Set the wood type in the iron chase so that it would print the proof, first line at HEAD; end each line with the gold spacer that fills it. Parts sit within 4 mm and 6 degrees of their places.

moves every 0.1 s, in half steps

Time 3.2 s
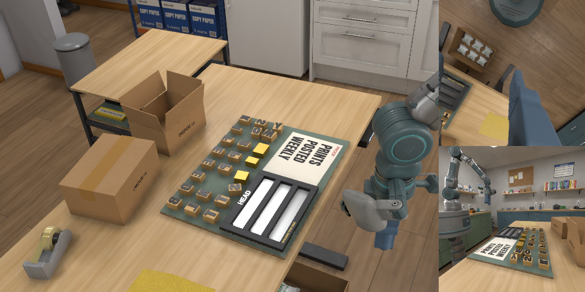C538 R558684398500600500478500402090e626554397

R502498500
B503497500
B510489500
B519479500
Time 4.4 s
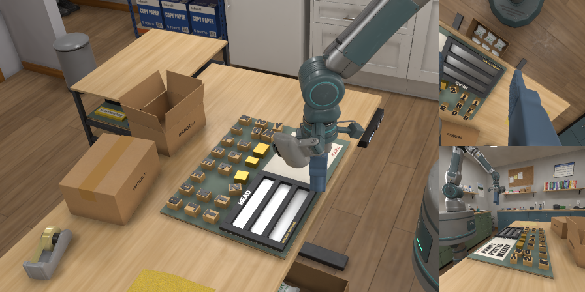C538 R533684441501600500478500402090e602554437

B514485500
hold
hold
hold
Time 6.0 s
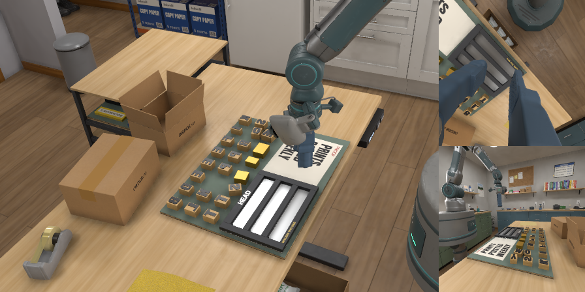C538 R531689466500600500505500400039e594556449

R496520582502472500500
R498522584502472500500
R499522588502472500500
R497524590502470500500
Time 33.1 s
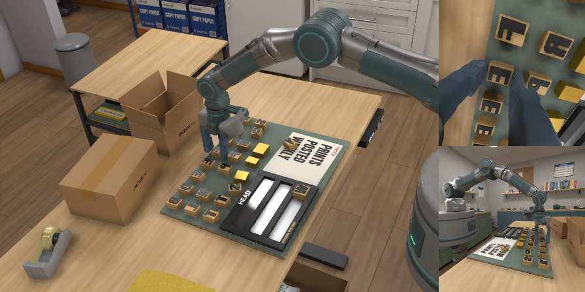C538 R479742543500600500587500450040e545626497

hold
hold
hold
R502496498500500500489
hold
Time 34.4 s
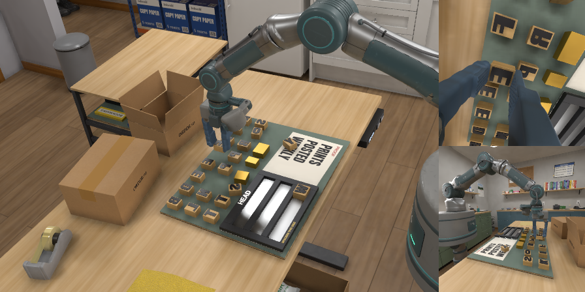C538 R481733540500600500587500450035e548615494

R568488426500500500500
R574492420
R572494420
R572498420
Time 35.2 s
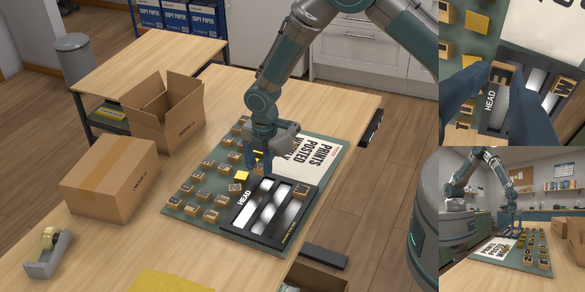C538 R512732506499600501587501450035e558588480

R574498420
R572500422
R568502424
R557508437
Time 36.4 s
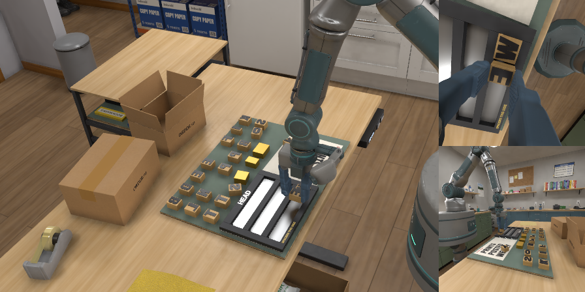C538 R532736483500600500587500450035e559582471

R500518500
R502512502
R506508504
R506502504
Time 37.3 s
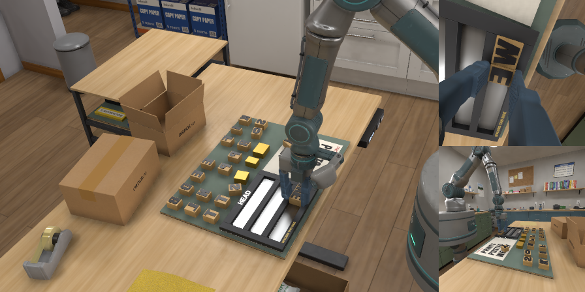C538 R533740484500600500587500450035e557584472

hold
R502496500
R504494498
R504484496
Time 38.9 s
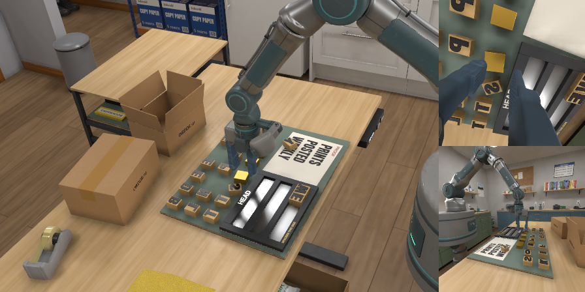C538 R497732511501600499587499450040e552596481

R421498556
R421498556
R419498556502498502500
R429504550
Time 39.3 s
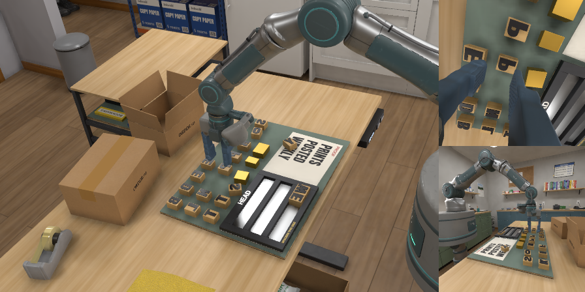C538 R480732524501600500587499450040e545610486

R446510539
R467508524
R486502509
hold
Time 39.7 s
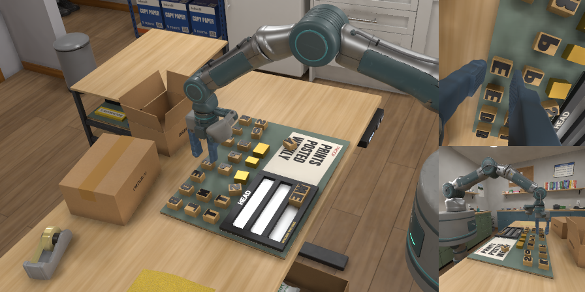C538 R471734530501600500587499451040e542621489

hold
R500510498
R500524498500502500500
R500530498
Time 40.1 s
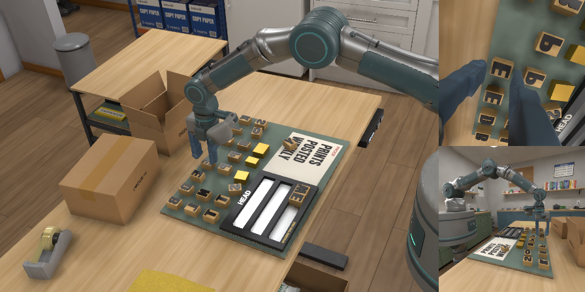C538 R471737530500600500587500450040e542623489

R502524498
R502516498
R502510498
R502504498
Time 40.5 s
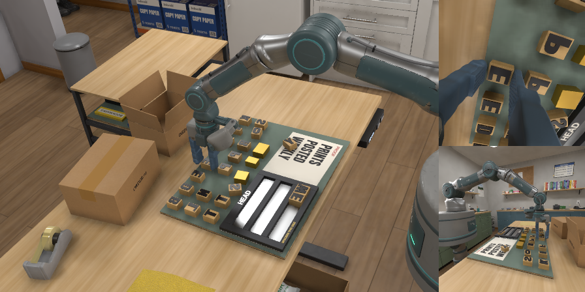C538 R471742530500600500587500450040e541626489

hold
hold
hold
R502496498500500500489
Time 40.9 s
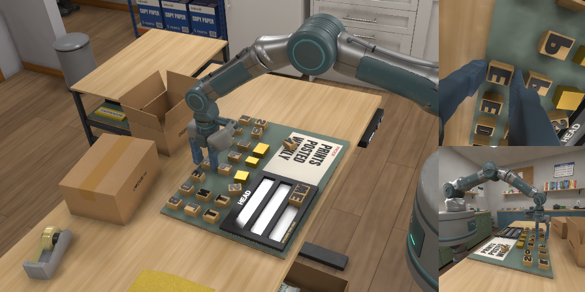C538 R471742530500600500587500450040e541626489

hold
hold
hold
R502482498
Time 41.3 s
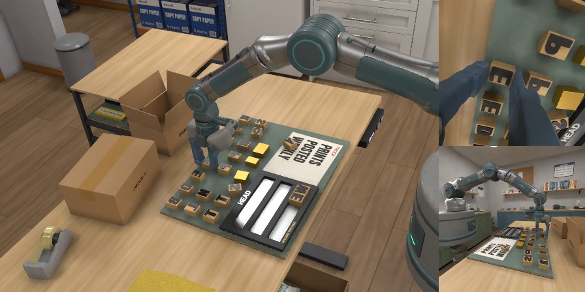C538 R471742530500600500587500450035e541626489

R502456496
R511444487502500502490
R531456472
R550474453500500500500
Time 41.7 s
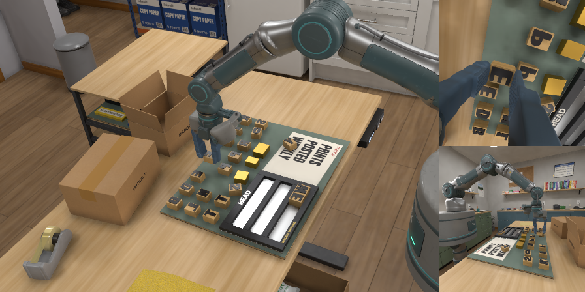C538 R475733526499600501587501450035e543616487

R565484440
R574490432
R578494430
R578498430
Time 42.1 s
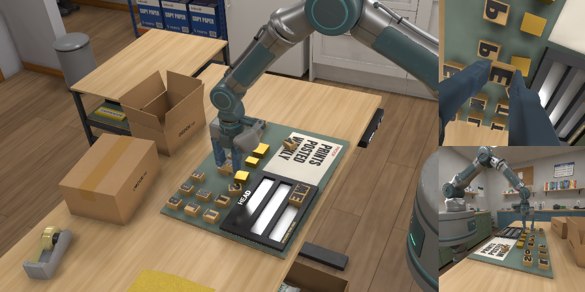C538 R490732512499600501587501450035e549600481

R578498430
R578498430
R578498430
R578498430
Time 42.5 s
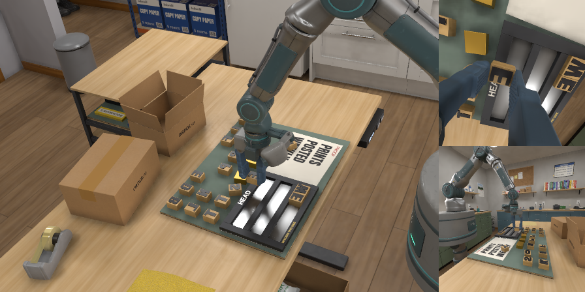C538 R507732497499600501587501450035e554589475

R576498430
R576500432
R578502430
R571506438
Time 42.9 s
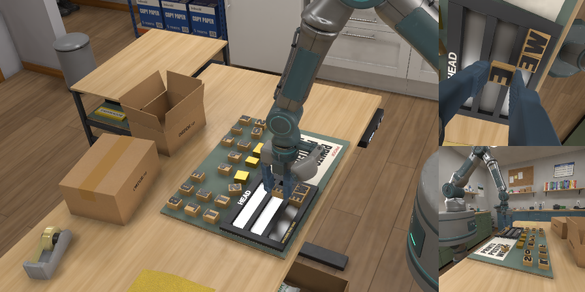C538 R523732483499600501587501450035e558582468

R554510453
R534510470
R515504487
hold
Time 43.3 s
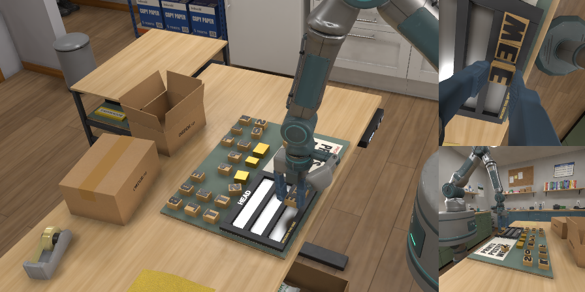C538 R529734477500600500587501450035e558580466

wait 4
R502498500
hold
hold
hold
R500510498
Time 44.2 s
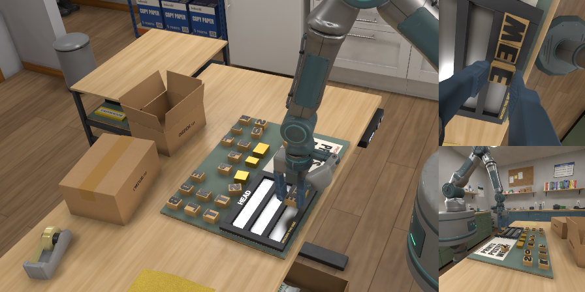C538 R529735478500600500587500450035e558580466

R500520498
R500520498
R502514498
R504508498
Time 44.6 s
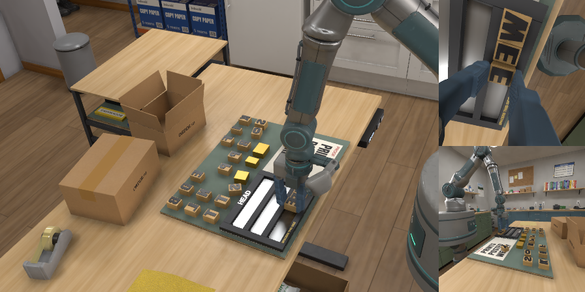C538 R529739477499600500587501450035e556583467

hold
R502502498
R502502498
hold
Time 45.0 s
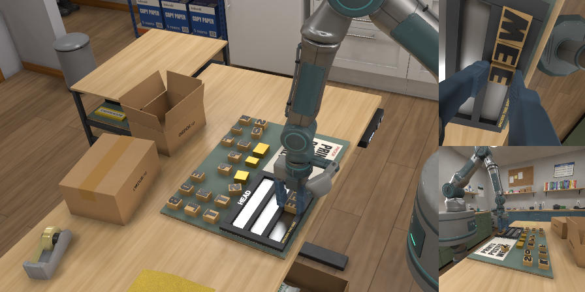C538 R529740477500600500587500450035e555584467

R502498500
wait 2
R502498502
R504500506
hold
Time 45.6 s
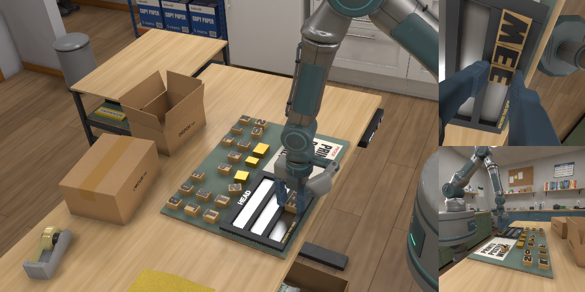C538 R529740478500600500587500450035e555585468

hold
hold
R502498500500500500510
R502498500500500500505
hold
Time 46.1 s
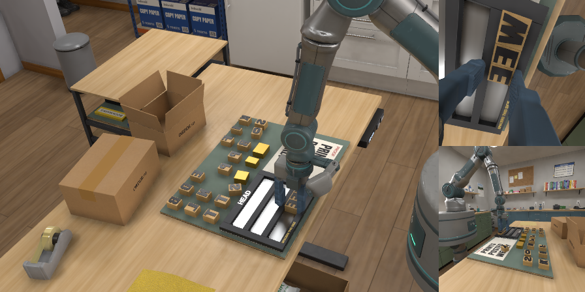C538 R529740478500600500587500450044e555585468

hold
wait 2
R502496498
R504494498
R504484498
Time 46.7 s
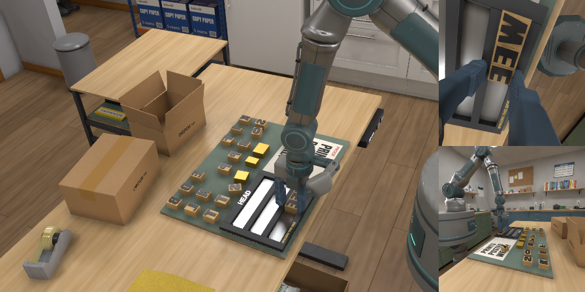C538 R529740478500600500587500450040e555584468

R504468498
R501464512
R492474538
R484484569
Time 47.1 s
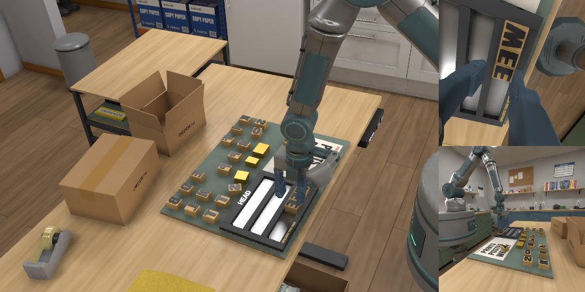C538 R529734481500600500587500450040e559581468

R477488591
R473492604
R472494608
R472496608
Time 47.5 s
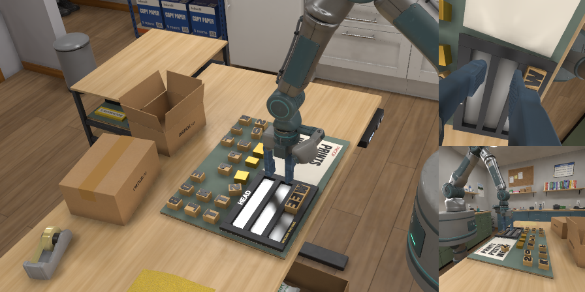C538 R523733502500600499587500450040e561584480

R474496606
R474496606
R472496606
R472498606
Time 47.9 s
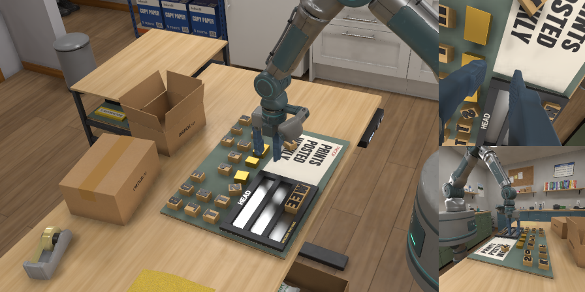C538 R517732526500600499587500450040e562591491

R474498606
R473496604
R471496604
R471496604
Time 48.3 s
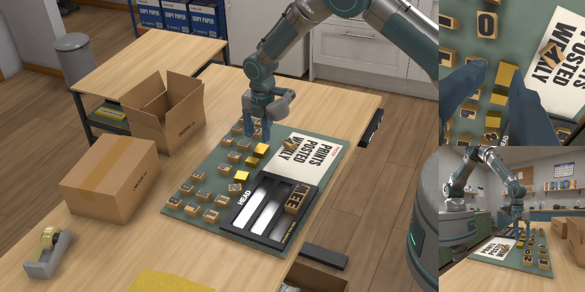C538 R511732549500600499587499450040e561602501

R472496606
R472498606
R472500606
R475504591
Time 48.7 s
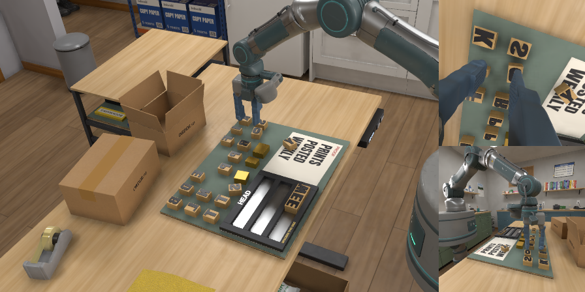C538 R505732572500600499587499450040e561620512

R482508571
R488508543
hold
R500498500
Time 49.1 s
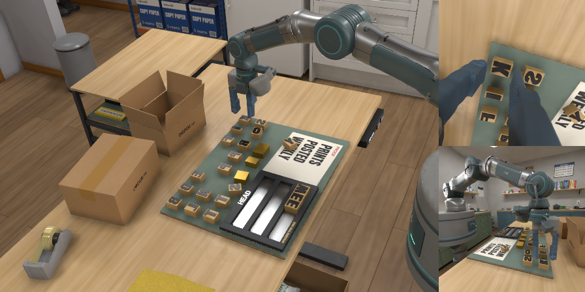C538 R502734583500600499586500450040e560634516

hold
hold
R500496498
R500498498
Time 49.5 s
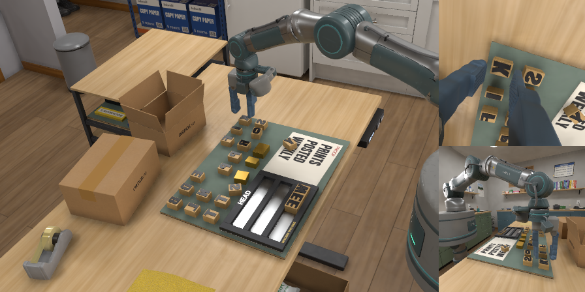C538 R502734583500600500586500450040e560634516

R502510498
R502524498
R502528498
R502524496
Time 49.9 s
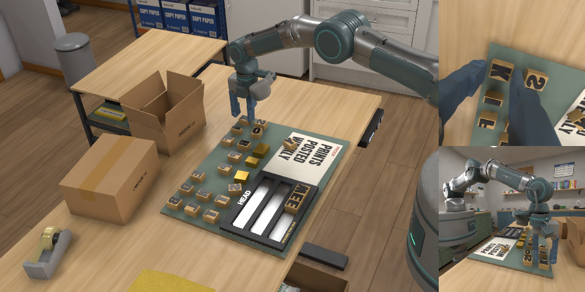C538 R502739583500600500586500450040e560637516

R502516496
R502510496
R502502498
hold
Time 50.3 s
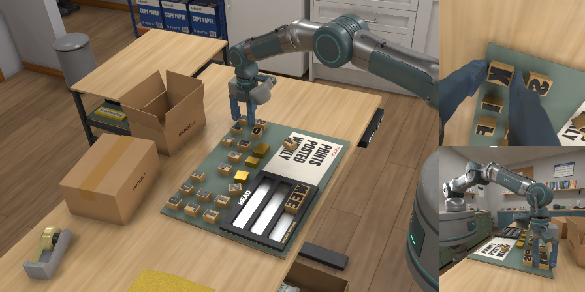C538 R502742583500600500587500450040e559640517

hold
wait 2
R504496496
R504496494
hold
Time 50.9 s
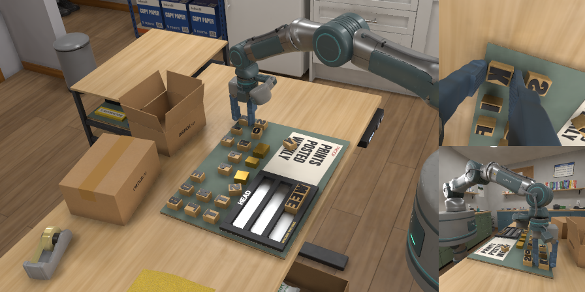C538 R502742583500600500586500450040e560639516

hold
hold
R502496498500500500489
hold
hold
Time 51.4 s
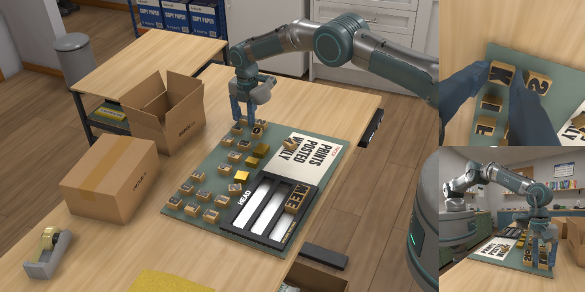C538 R502742583500600500587500450035e560639516

hold
R502480496
R502454496
R505442484500500500490
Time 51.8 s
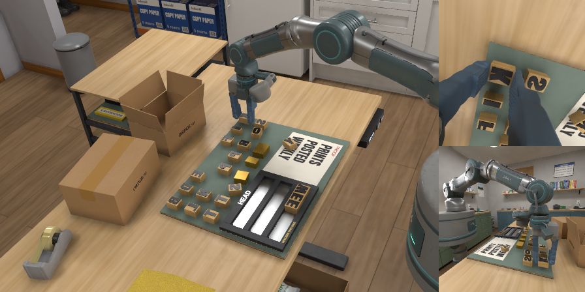C538 R502738583500600500587500450035e560636516

R512456459
R516474431
R521484409
R525488399
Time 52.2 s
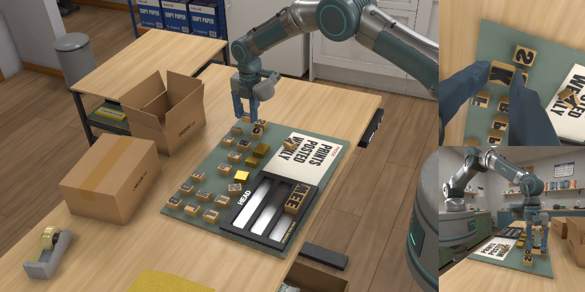C538 R505732570500600500587501450035e560617510

R524494395
R524496395
R524498395
R524498395
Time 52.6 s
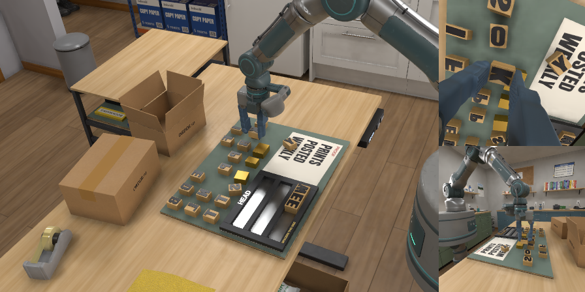C538 R509731548500600501587501450035e561602500

R524498395
R522496395
R523496397
R525498397
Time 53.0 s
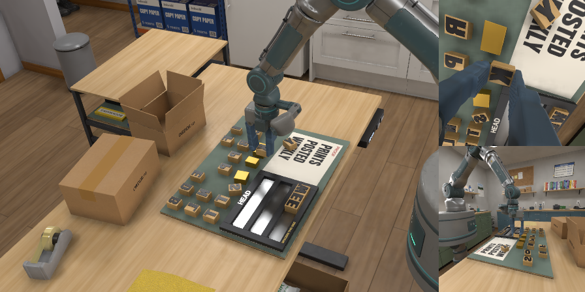C538 R514731526500600501587500450035e561592490

R525498397
R524498395
R522498395
R522498395
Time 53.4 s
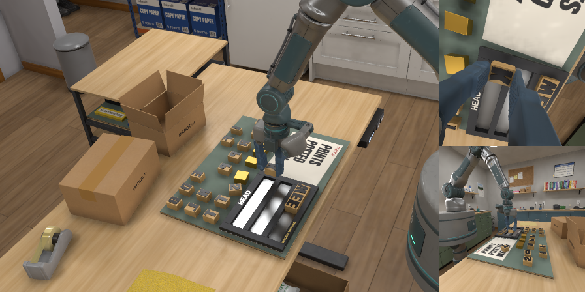C538 R518732504500600501587500450035e560585479

R525498397
R525500397
R523502397
R521504407
